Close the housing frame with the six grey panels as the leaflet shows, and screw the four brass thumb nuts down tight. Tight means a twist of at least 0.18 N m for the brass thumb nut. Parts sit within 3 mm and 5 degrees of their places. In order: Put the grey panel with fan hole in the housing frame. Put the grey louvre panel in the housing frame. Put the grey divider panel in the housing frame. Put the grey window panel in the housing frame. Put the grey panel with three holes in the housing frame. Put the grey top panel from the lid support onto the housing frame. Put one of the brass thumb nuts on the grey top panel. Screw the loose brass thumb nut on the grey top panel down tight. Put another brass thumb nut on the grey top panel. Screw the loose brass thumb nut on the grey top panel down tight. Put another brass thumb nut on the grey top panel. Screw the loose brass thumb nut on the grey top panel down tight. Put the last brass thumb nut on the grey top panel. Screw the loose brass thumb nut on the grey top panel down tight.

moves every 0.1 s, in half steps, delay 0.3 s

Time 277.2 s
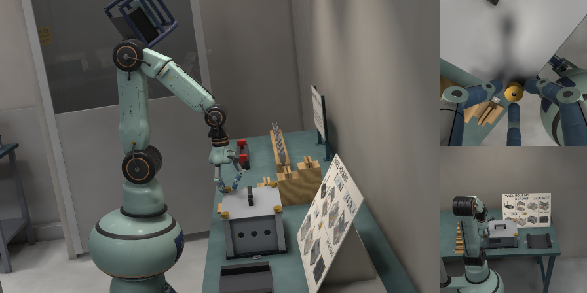C513 R485647728500600500400500500035t500475646i522513646m479513646e421526739

R500500500500454500500
R500500500500432500500
R500500500500410500500
R500500500500396500500
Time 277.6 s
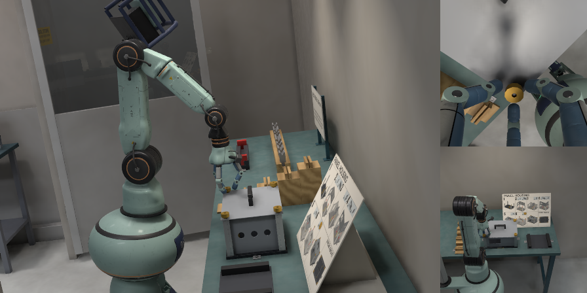C513 R485647728500600500402500482035t500475646i522513646m478513647e422526739

R500500500500390500500
R500500500500390500500
R500500500500390500500
R500500500500390500500
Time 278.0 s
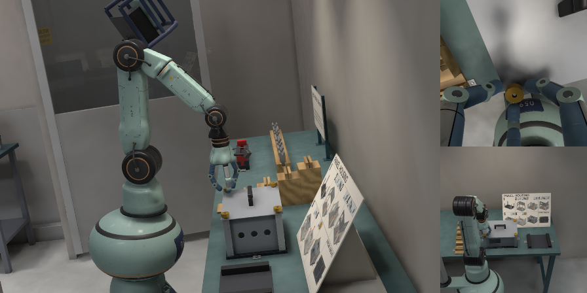C513 R485647728500600500429500430035t500475646i522513646m478513647e422526739

R500500500500392500500
R500500500500390500500
R500500500501390502500
R500500500501392502500
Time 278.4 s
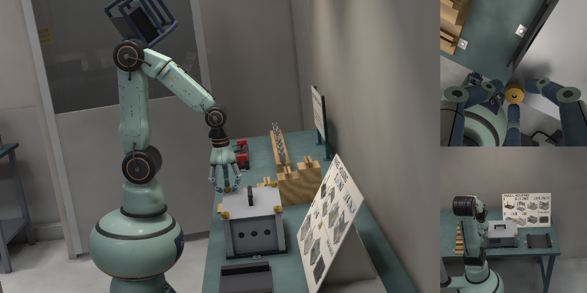C513 R485647728500600500504500400035t500475646i522513646m478513647e422526739

R500500500502390499500
R500500500502390499500
R500500500500390500500
R500500500500390500500
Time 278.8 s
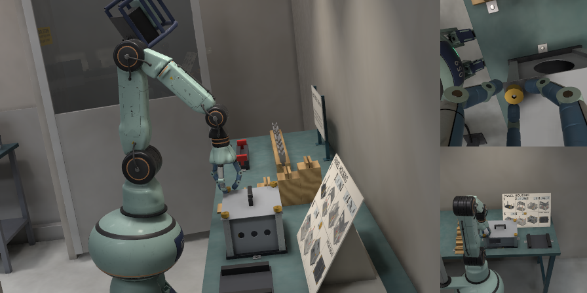C513 R485647728499600500577500436035t500475646i522513646m478513647e422526739

R500500500500392500500
R500500500500392500500
R500500500500390500500
R500500500500388500500
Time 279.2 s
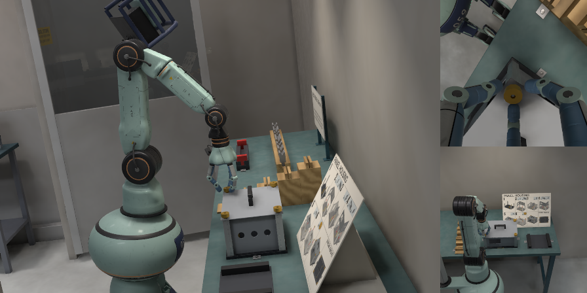C513 R485647728500600500599500515035t500475646i522513646m478513647e422526739

R500500500500390500500
R500500500500404500500
R500500500500424500500
R500500500500448500500
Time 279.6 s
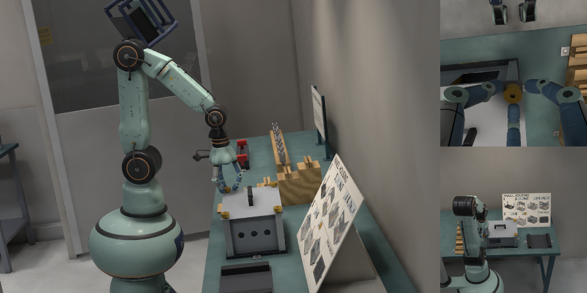C513 R485647728500600500555500584035t500475646i522513646m478513647e422526739

R500500500500478500500
hold
hold
Rt500505500i496498500m504497500
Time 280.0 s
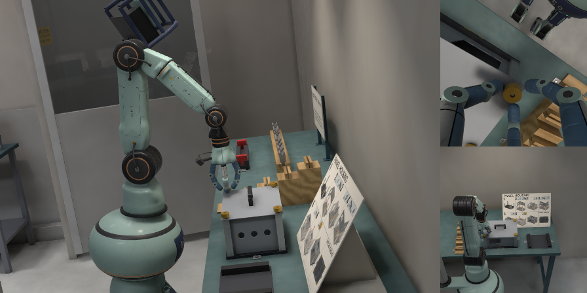C513 R485647728500600500499500600035t500475646i522513646m478513647e422526739

hold
Rt500505500i496498500m504497500
Ri496497500m505498500
Rt500499500i496497500m505498500
Rt500499500i496497500m505498500
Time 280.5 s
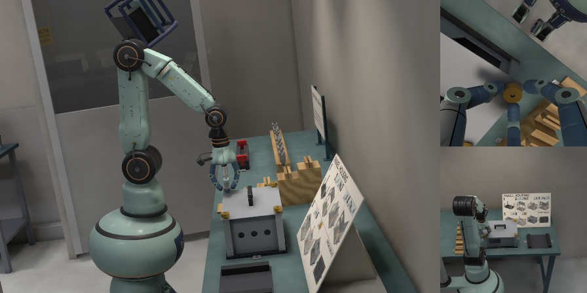C513 R485647728500600500497500600028t500479647i519511647m481511647e422526739

Ri495498500m500500499
Rt500506498i494497497m506496497
Rt500511496i489494494m512493494
Ri489494493m513493493
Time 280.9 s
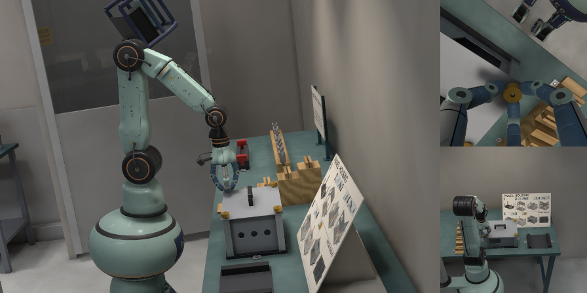C513 R485647728500600500497500600023t500478647i516509647m484509647e422526739

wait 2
R500500500500544500500t500511495i486493492m515492492
R500500500500590500500t500512495i486492492
R500500500500606500500t500513494i484493491m516490491
R500500500500608500500t500514493i482492490m518489489
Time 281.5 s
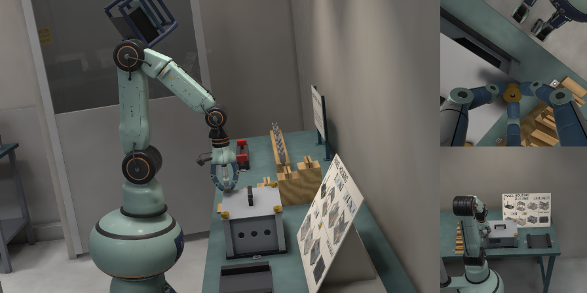C513 R485648728500600500511500599020t500480646i515508646m485509646e422526739

R498500501500610500500t500515492i479491488m520487487
R498498501500610500500t500516492i478491487m521486486
R498498501500610500500
R498498501500610500500
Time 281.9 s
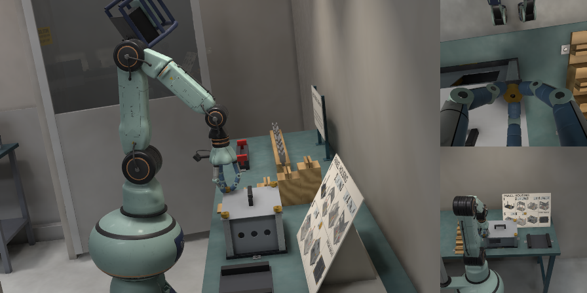C513 R485648728500600500573500568019t500481646i515507646m486510646e422526739

R498498501501608502500
R498498501501602502500
R498498501500574500500
R498498501500546500500
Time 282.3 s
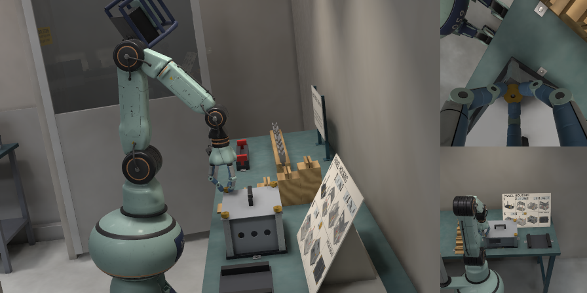C513 R485648728500600500600500491019t500482646i515508646m486510646e422526739

R499498503500534500500
R499498503500532500500t500515493i478492488m520486487
R498498501500532500500
R499498503500530500500
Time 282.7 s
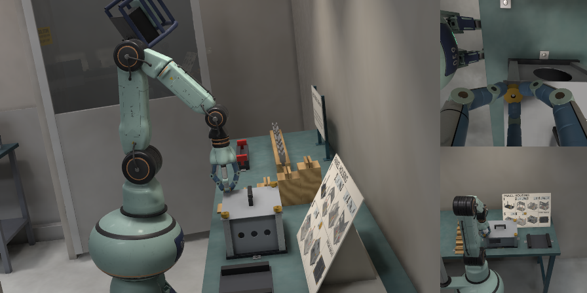C513 R485648728500600500581500441019t500482646i515508646m486510646e422526739

R499498503500530500500
R498498501500532500500
R498498501500532500500
R498498501500532500500t500514493i478492487m521485486
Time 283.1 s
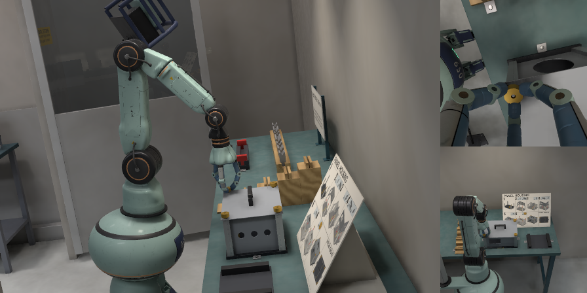C513 R485648728500600500567500426019t500482646i514509646m485510646e422526739

R498498501500532500500
R499498503500530500500
R499498503501530502500
R498498501501532502500
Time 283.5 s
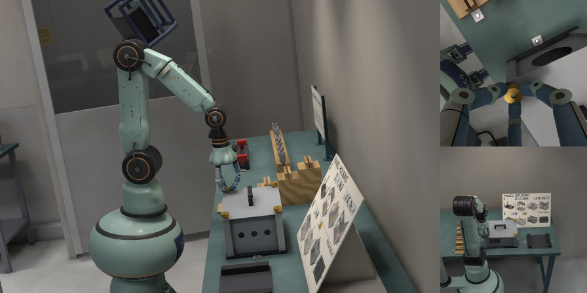C513 R485648728500600500546500411019t500482646i515508646m486510646e422526739

R498498501500532500500i477494488m520483486
R499498503500532500500
R499498503500532500500
R498498501500530500500i476496488m519482486
